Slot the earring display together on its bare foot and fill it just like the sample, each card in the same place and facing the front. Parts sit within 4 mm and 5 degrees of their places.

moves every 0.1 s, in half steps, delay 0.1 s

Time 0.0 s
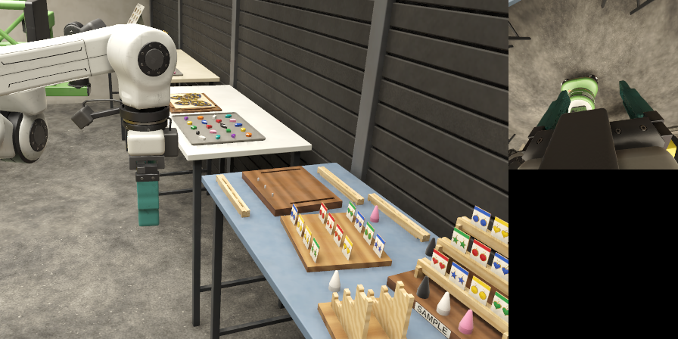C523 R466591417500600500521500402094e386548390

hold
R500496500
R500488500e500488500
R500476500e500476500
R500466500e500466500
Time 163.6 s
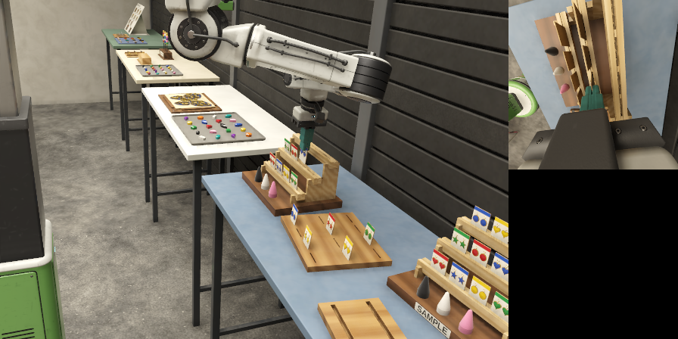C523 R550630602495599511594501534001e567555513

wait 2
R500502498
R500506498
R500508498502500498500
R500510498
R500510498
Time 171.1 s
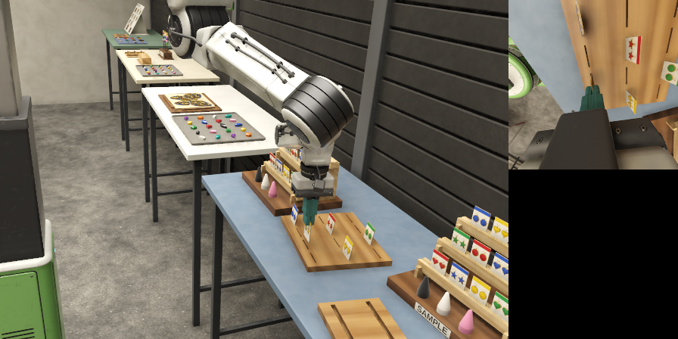C523 R546649524500600501598500520001e533556446

R511444594504494501500
R514448601506494501500
R513454603506494501500
R513458603504494501500
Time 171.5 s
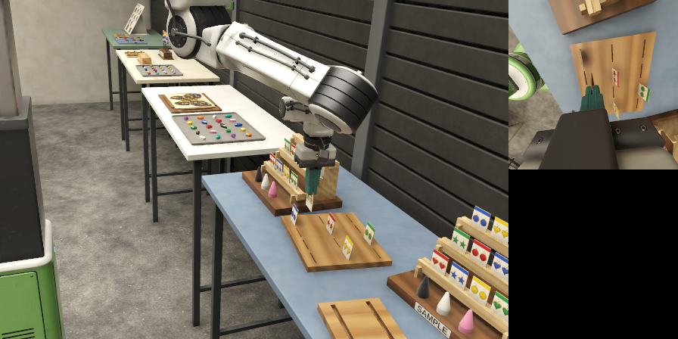C523 R549636546499600505597500525001e549554463

R515462605504494501500
R514466607506494501500e552492593
R514472607506494501500
R515480605506494501500
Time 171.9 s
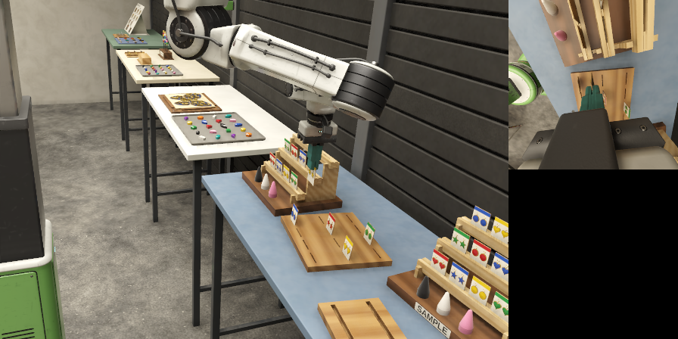C523 R552629566498600507596500529001e558553478

R513492595505494503500
R510506578504494503500
R508516551504496501500
R503518523
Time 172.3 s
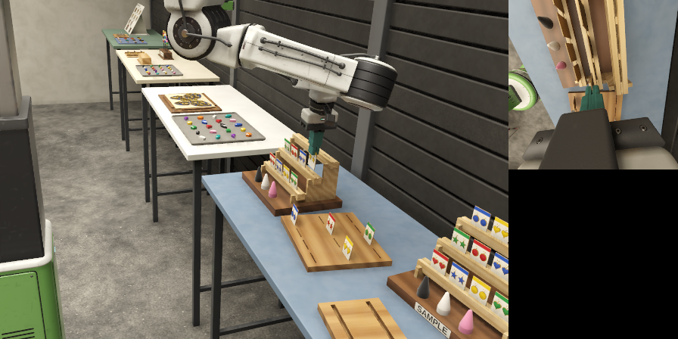C523 R555627588496599510594501534001e564556498

R501514504
hold
hold
hold
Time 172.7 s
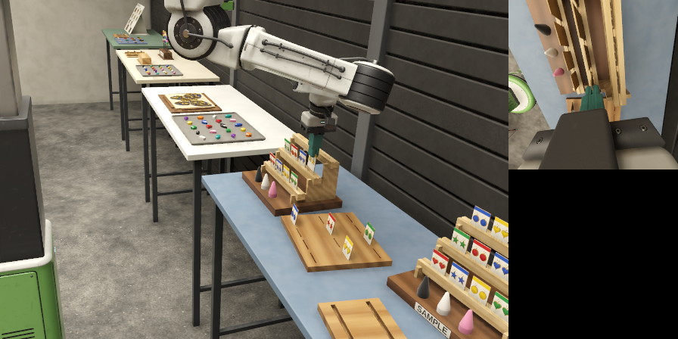C523 R555630589495599511594501534001e564557498

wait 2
R498502500
R498506500500498498500
R498508500
R498510500
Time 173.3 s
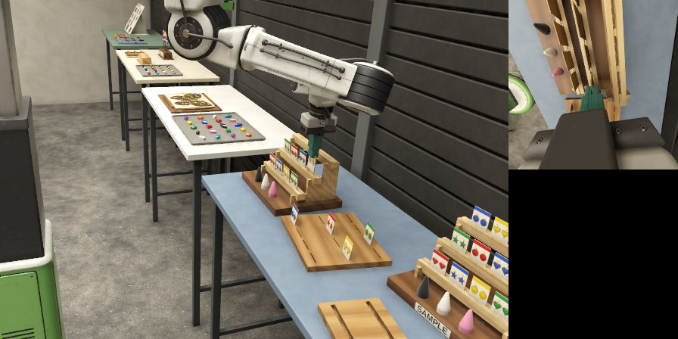C523 R555631589496599511594500535001e564557498

R500510500
R500508498
R500508498496500499500
R500508500491500496500
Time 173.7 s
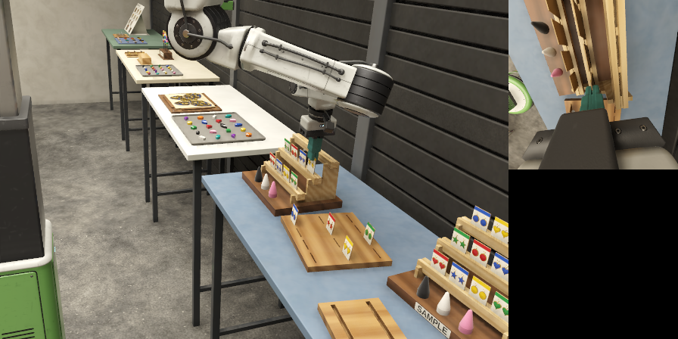C523 R555633589496599511594500535001e564559498

R497506504489500496500
R497506505491500496500
R497506505491500496500
R499506506493500496500
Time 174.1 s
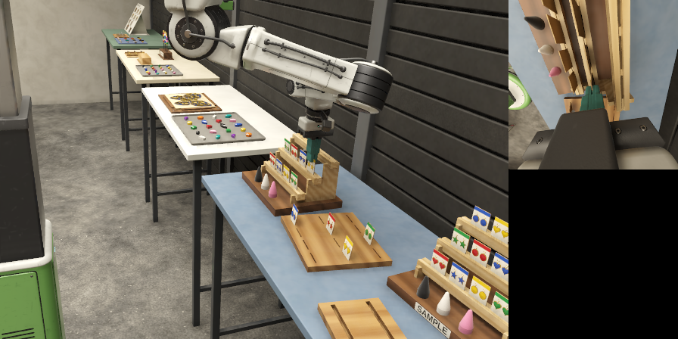C523 R554635590499600504594499535001e565558503

R499504504494500499500
hold
hold
hold
